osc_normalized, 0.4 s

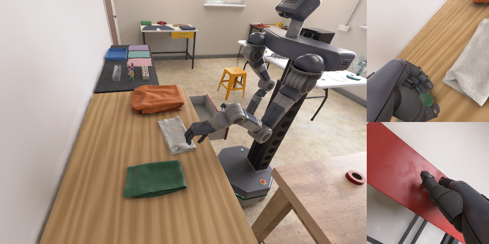R 238 -155 662, 88 -1 -48, 48 0 88, 0, tips 64 96 80, 23 84 106, 5 84 111, -13 84 107, -34 111 97. L 586 258 927, 16 -6 -99, -92 34 -17, 28, tips 15 -25 124, 21 -68 125, 4 -69 125, -13 -69 122, -28 -70 110. Base. Camera 790 821 1507, -19 -76 -62, -98 22 4

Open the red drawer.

[-0.058, 0.003, -0.004, 0.000, 0.000, 0.000, 1.00, 0.000, 0.000, 0.000, 0.000, 0.000, 0.000, 0.000, 0.000, 0.000, 0.000, 0.000, 0.000, -0.008, 0.021, -0.015, 0.000, 0.000, 0.000, 0.000, 0.000, 0.000, 0.41, 0.000, 0.000, 0.000, 0.000, 0.000, 0.000, 0.000, 0.000, 0.000, 0.000, 0.000, 0.000, 0.000, 0.000, 0.000, 0.000, 0.000, 0.000]
